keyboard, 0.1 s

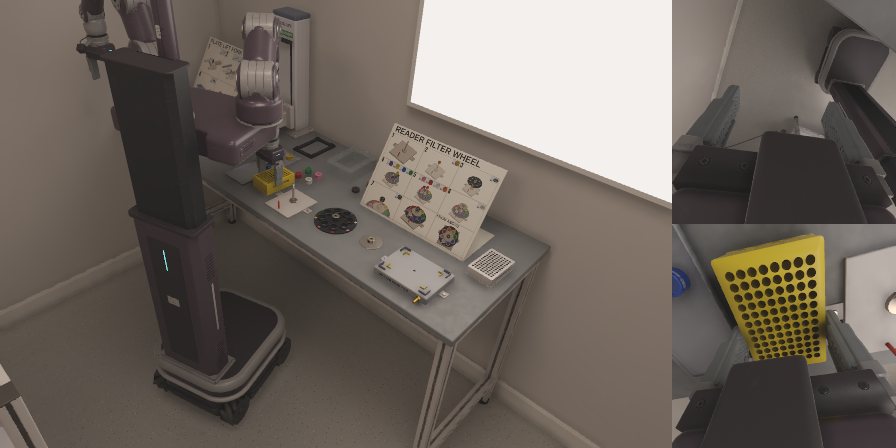R -193 971 1585, 0 100 -1, 68 -1 -73, 85. L -780 707 1774, 0 100 0, 90 0 -45, 94. Base. Camera 1014, 3 59 80, 100 -4 0

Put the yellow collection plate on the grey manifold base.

R> r17 x10
